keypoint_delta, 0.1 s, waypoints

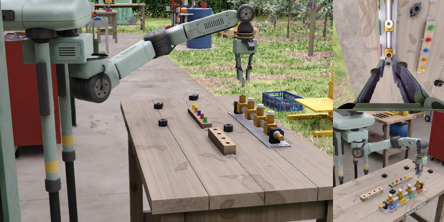R 308 344 1850, 0 100 0, -99 0 -16, 19. Base. Camera 518, 0 26 97, 100 1 0

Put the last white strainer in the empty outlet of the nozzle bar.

R501515500492500498503500500 B500500500
